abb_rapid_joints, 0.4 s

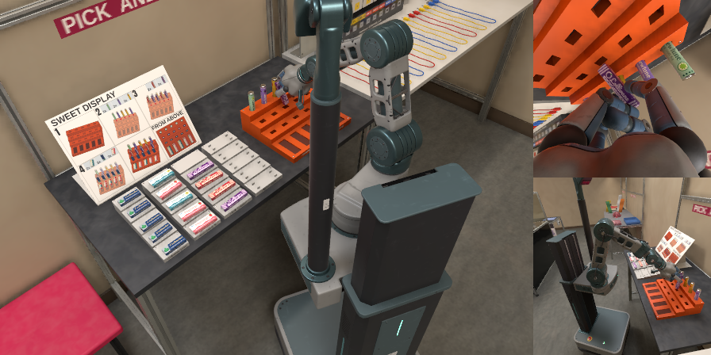R joints 59 -75 9 123 -3 2 -15, 624 10 994, 68 25 -69, 57 42 71, 0, tips 0 23 127, 18 0 161, 0 -18 94, -18 0 160. Torso joints 576. Base. Camera -615 425 1875, 68 -18 -71, -31 -95 -6
MoveAbsJ [59.2,-75.0,9.2,122.9,-3.0,1.6,-14.6], vmax, fine, tool0;
g_MoveTo 0.0;
Set_thumb [0.0,23.2,126.7];
Set_index [17.7,0.0,160.8];
Set_middle [0.0,-17.6,94.0];
Set_ring [-17.5,0.0,160.2];
Set_torso [575.7];
Set_base [0.0,0.0,0.0];

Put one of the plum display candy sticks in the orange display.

MoveAbsJ [59.1,-74.9,9.8,123.0,-2.9,0.9,-14.5], vmax, fine, tool0;
g_MoveTo 0.2;
Set_thumb [0.0,28.4,120.5];
Set_index [2.1,0.0,153.7];
Set_middle [0.0,-22.6,94.3];
Set_ring [-0.7,0.0,152.1];
